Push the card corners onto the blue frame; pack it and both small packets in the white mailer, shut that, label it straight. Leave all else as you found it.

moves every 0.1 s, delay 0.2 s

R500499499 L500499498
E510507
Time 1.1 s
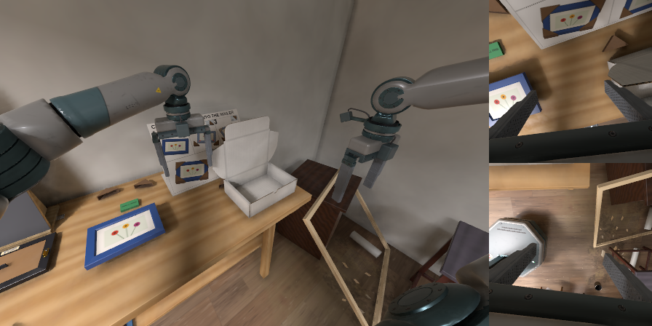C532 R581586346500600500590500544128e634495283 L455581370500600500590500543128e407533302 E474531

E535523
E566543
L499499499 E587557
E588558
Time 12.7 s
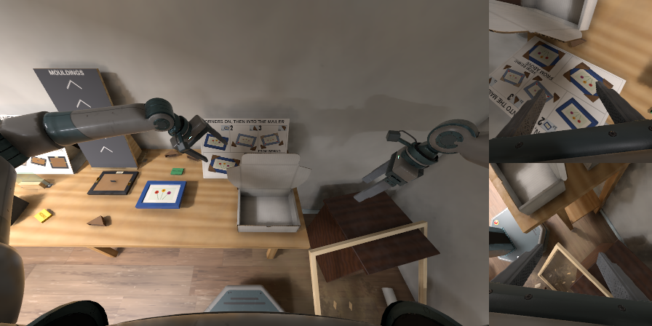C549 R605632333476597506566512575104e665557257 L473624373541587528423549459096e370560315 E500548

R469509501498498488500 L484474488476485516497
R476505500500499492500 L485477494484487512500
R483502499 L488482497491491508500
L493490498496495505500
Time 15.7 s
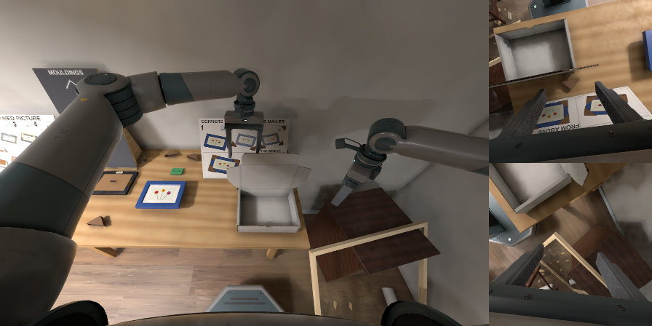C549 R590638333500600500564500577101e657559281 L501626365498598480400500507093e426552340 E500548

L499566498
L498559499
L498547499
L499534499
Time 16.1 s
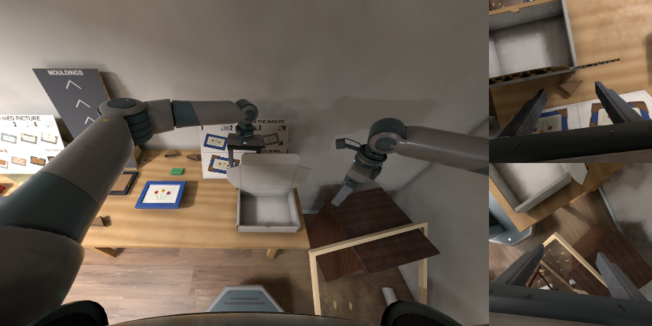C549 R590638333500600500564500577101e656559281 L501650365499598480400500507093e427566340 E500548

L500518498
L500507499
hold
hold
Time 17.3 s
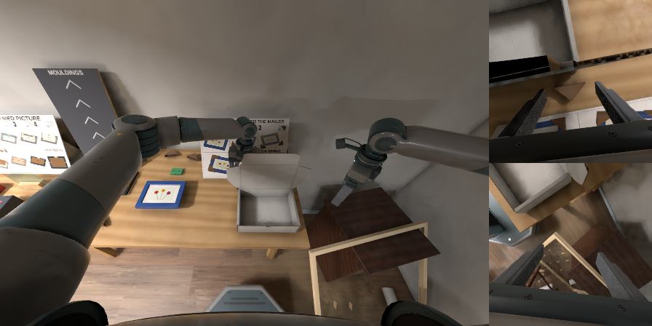C549 R590638333500600500564500577101e656559281 L501664365499598481400500507093e429575338 E500548

L500512499e506506499
L501520499500499500500e508510498
L501524499
L500525500
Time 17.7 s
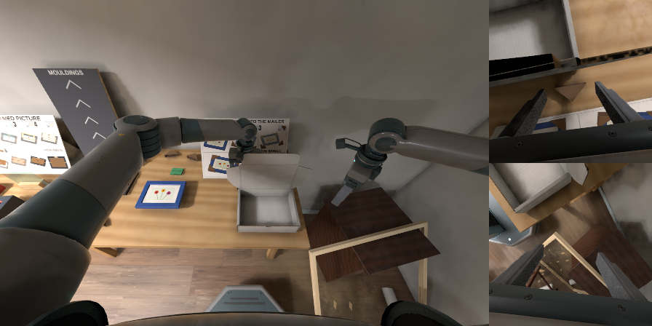C549 R590638333500600500564500577101e656560281 L501666365499598481400500507093e430576339 E500548

L500524499
L499520499
L500515499
L499509499
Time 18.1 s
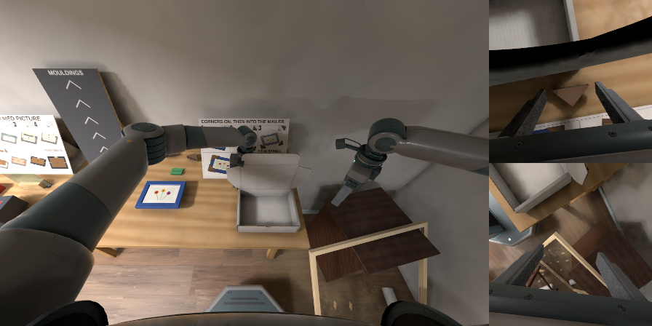C549 R590638333500600500564500577101e656560281 L502675365499598481400500506093e432581337 E500548

hold
hold
L499499499500500500478
hold
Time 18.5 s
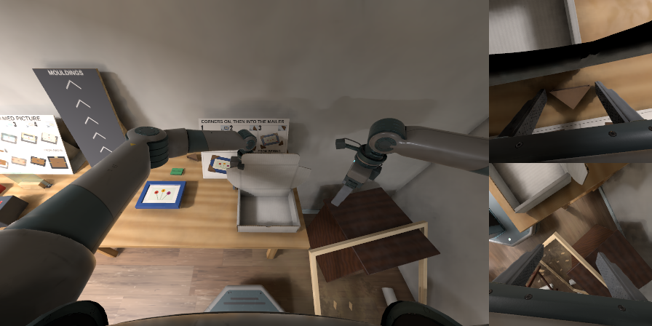C549 R590638333500600500564500577101e656560281 L502678365499598481400500506093e433583337 E500548

hold
hold
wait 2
R503495507501509500497 L499489499
R508490516502520500500 L498479499
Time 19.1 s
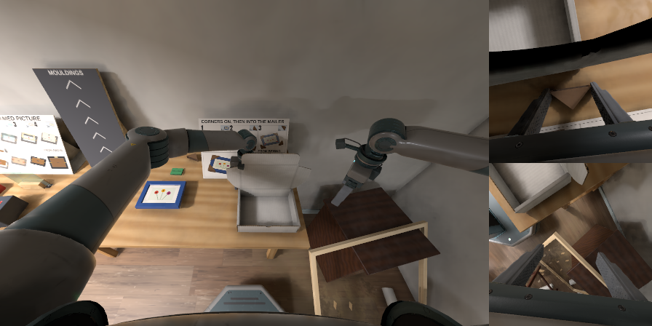C549 R590638333500600500564500577101e656560281 L502678366499598481400500506076e433583337 E500548

R516484529503535500500 L493465499
R521479537504546501495 L486458498e481474504
R524476544505553501500 L475456498
R525475546506556501500 L465459498
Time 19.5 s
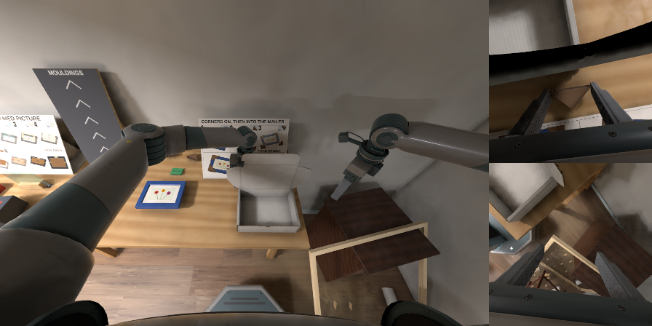C549 R592636338500600502578499562098e656559281 L501673366499598481400500506076e431580338 E500548

R525475546506556501500 L458464497
R525476544506554500500e492491516 L454469497
R521479537505545500500 L451474496
R516484528504535500500 L449478496e458485489
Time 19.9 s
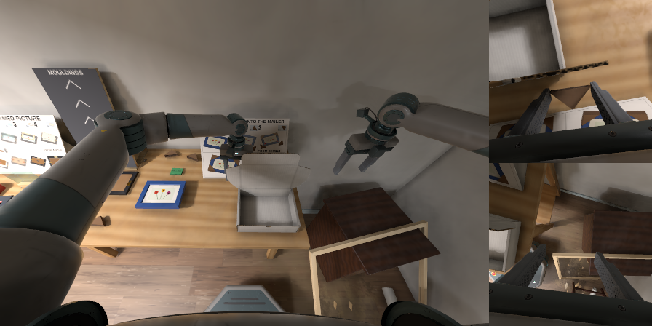C549 R601628354501600507600499502093e655557284 L491658365499598482400500506076e419571338 E500548

R509490516503520500500 L447482495e458484487
L447484494
L448485489
L451487482
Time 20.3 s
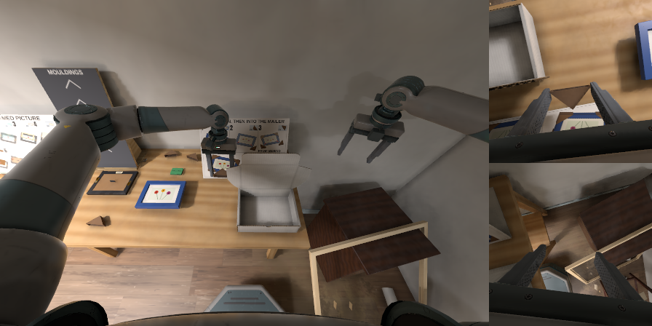C549 R608622365505599510591500458093e653554287 L475651364499598481400500506076e403565334 E500548

R499498498500500500500 L455489473
L461492466
L469494467
L478496472
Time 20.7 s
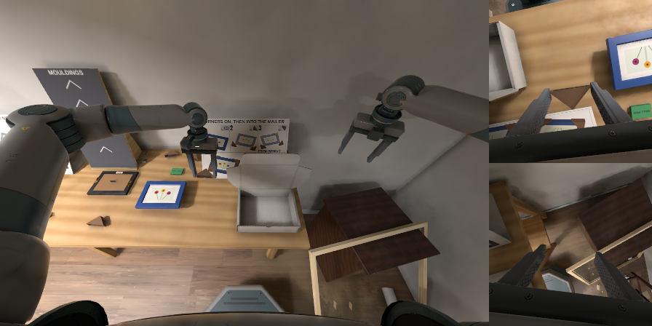C549 R608622365505599511590500456093e653554288 L458646359499598481400500506076e388562327 E500548

L487497483
hold
L498499497
hold
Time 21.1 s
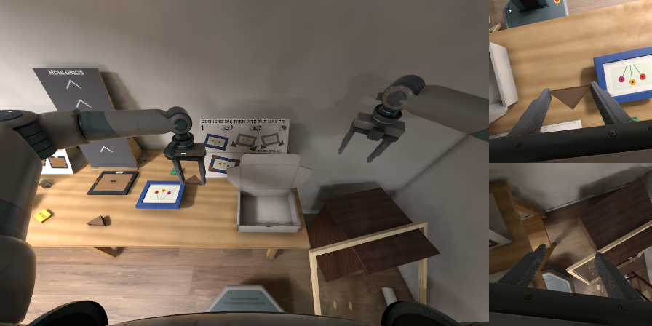C549 R608622365505599511590500456093e654554288 L449645350499598481400500506076e378561321 E500548

hold
hold
hold
B500501501
B500508508
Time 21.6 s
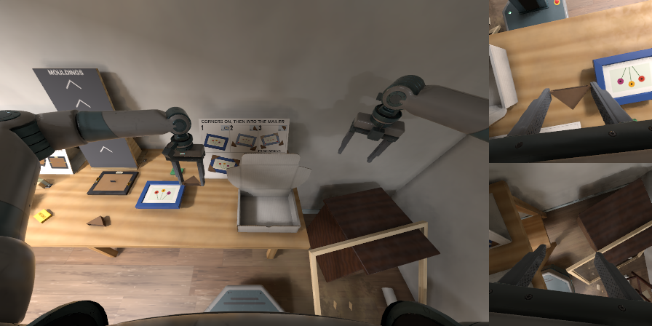C549 R608622365505599511590500456093e653554288 L449645350499598481400500506076e377561320 E500548

B501521522
B501536538
B501548550
B501556558
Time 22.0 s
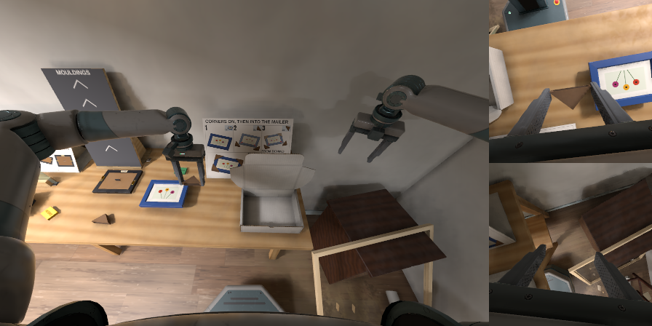C549 R607622366504599511590501456093e650554288 L447644350498598481400499506076e374561320 E500548

B501558561
B501556558
B501548551
B501536539
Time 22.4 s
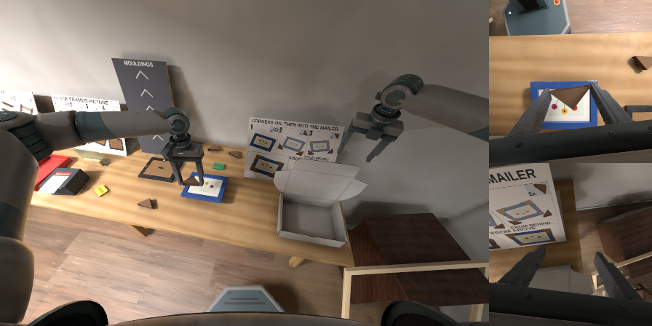C549 R608621365505599511590500456093e654554287 L448645349499598480400501506076e378561319 E500548

B500522525
B501510512
B504511512
B509522524
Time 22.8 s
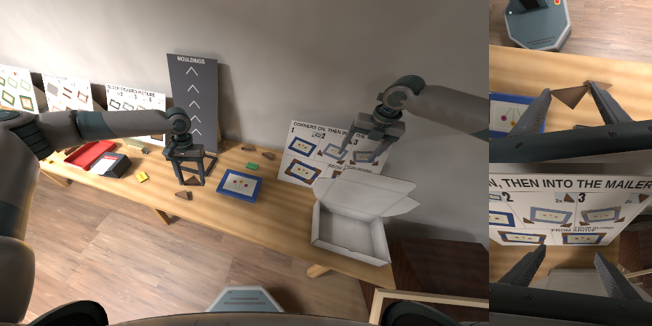C549 R610621365506599511590499456093e656554287 L450645349500598481400501506076e380561320 E500548

B513536538
B516547548
R487495501500500498500 B518554555
B519556558
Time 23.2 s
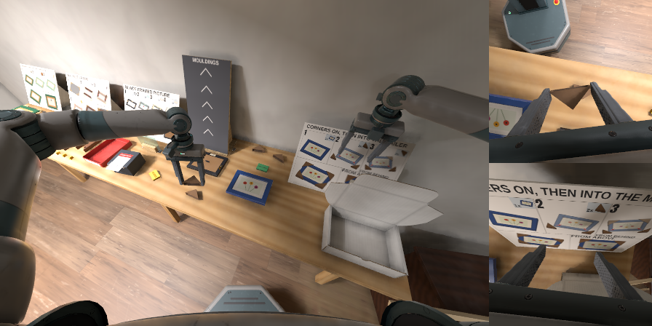C549 R607623366504599511590501456093e649554289 L447644350497598481400498506076e373561321 E500548

B518552555
B515544546
B511533535
B507520522
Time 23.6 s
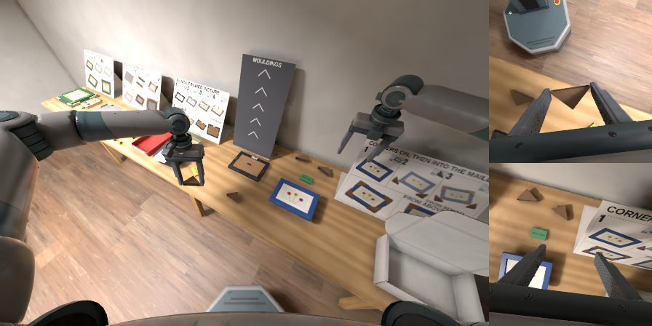C549 R609621365506599511590499456093e656554287 L449645349500598480400501506076e379561319 E500548

hold
hold
hold
hold
